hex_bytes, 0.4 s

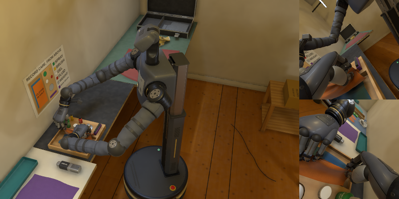R -516 1240 1180, 0 100 0, -35 0 -94, 0, tips 16 41 123, 22 54 126, 4 56 125, -13 49 122, -28 51 109. L -367 1263 1150, 15 86 48, -28 51 -82, 0, tips 16 -38 123, 21 -53 124, 3 -48 126, -12 -47 122, -28 -49 109. Base. Camera 1343, 1 65 76, 100 -1 0

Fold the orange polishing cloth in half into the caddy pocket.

80A9238DA800800800FFF80080080080080080080080080080080080080080080081192F7F97E17EF80BFFF800800800800800800800800800800800800800800800800800800
